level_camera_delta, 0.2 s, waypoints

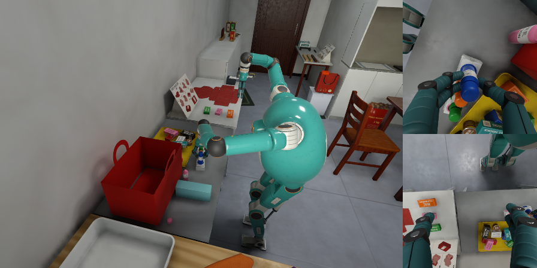R 298 595 1402, 0 100 0, -24 0 -97, 126, tips 0 -75 146, 12 74 147, -12 74 147. L 21 886 1038, -5 100 0, -96 -4 -29, 22, tips 0 20 145, 12 -18 146, -12 -19 146. Base. Camera 986, 2 57 82, 100 -3 0

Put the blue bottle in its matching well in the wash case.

R500500500500500500500m500500500 L500506500498500501486t500486495i500512496m500512496 B500500500
